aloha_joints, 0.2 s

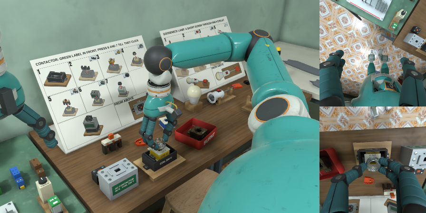R joints 89 98 -48 130 104 -90 -11, 394 -296 85, 0 0 -100, 37 93 0, 25, tips 0 -21 145, 12 22 146, -12 20 146. L joints 131 57 -54 102 -64 115 -7, 428 99 276, 0 0 -100, 0 -100 0, 126, tips 0 75 145, 12 -74 147, -12 -74 147. Torso joints 356. Base. Camera 78 290 557, 41 -77 -48, -89 -47 -1
[2.279, 0.996, -0.938, 1.772, -1.121, 2.007, -0.120, 1.00, 0.000, 0.075, 0.145, 0.012, -0.074, 0.147, -0.012, -0.074, 0.147, 1.556, 1.711, -0.836, 2.272, 1.809, -1.576, -0.192, 0.20, 0.000, -0.021, 0.145, 0.012, 0.022, 0.146, -0.012, 0.020, 0.146, 0.356, 0.000, 0.000, 0.000]

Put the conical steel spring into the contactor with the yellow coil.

[2.280, 0.995, -0.938, 1.772, -1.121, 2.007, -0.120, 1.00, 0.000, 0.075, 0.145, 0.012, -0.074, 0.147, -0.012, -0.074, 0.147, 1.546, 1.712, -0.840, 2.273, 1.800, -1.566, -0.195, 0.08, 0.000, -0.015, 0.143, 0.012, 0.015, 0.145, -0.012, 0.016, 0.145, 0.356, 0.000, 0.000, 0.000]
